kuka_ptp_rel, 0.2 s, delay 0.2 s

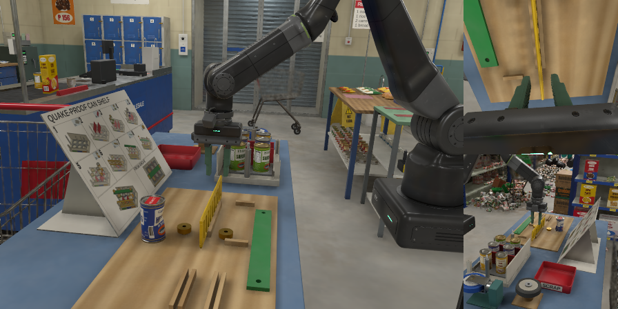R joints -13 46 79 0 55 -76, 603 56 111, 0 0 -100, 100 -2 0, 32. Torso joints 503. Base. Camera 487 913 419, 9 -95 -29, -99 -11 4

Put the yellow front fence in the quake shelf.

PTP_REL {A1 -0.21, A2 1.95, A3 0.29, A4 -0.04, A5 -2.20, A6 0.24}
